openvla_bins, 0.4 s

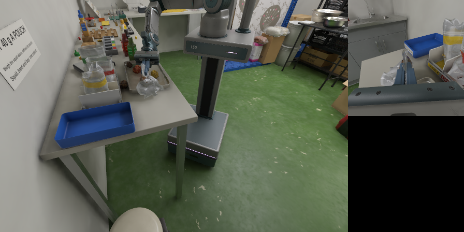R -131 -194 701, -5 85 -53, -100 -4 4, 3. Base. Camera 1236, 0 -75 -66

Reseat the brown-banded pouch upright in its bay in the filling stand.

135 133 97 132 135 135 8 128 128 128
